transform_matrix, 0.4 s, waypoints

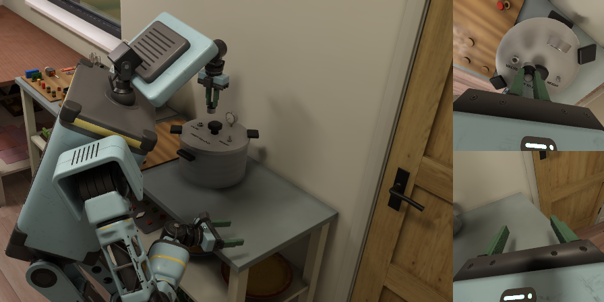R 430 -67 64, 93 29 -20, 30 -96 -2, 86. L 403 448 278, 0 0 -100, 77 -64 0, 19. Base. Camera 171 -1315 1082, 15 86 -49, 99 -13 7
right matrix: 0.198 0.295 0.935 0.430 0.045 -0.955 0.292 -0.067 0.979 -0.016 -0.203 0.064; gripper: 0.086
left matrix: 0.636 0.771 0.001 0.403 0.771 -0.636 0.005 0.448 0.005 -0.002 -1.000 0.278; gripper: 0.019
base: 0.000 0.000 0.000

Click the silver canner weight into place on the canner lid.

right matrix: 0.199 0.296 0.934 0.430 0.045 -0.955 0.293 -0.067 0.979 -0.017 -0.203 0.064
left matrix: 0.404 0.915 0.000 0.456 0.915 -0.404 0.002 0.365 0.001 -0.001 -1.000 0.270; gripper: 0.010
